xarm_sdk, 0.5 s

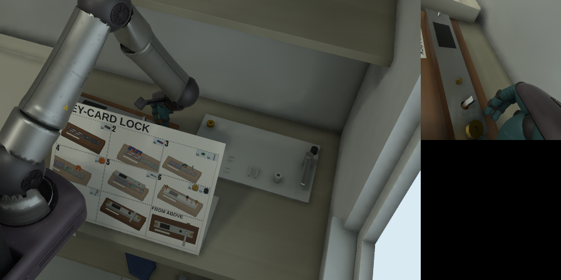R 542 -43 889, -1 0 -100, 66 75 0, 32, tips 15 23 124, 23 70 125, 6 70 125, -10 40 66, -21 39 60. Base. Camera -358 -563 1938, 63 26 -73, 46 -88 9
arm.set_servo_cartesian([541.8, -43.5, 889.4, -179.8, -0.3, 138.9])
arm.set_gripper_position(279)
arm.move_thumb(15.1, 23.2, 124.2)
arm.move_index(23.3, 69.7, 125.4)
arm.move_middle(6.3, 69.7, 125.2)
arm.move_ring(-9.6, 39.9, 65.7)
arm.move_little(-21.2, 39.0, 59.9)
base.move(0.0, 0.0, 0.0)

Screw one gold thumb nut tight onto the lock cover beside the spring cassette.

arm.set_servo_cartesian([529.7, -44.2, 888.2, -179.9, 0.1, 130.4])
arm.set_gripper_position(275)
arm.move_thumb(14.7, 22.6, 124.4)
arm.move_ring(-9.6, 39.8, 65.7)
arm.move_little(-20.6, 39.2, 59.1)
base.move(0.2, 0.1, 0.0)
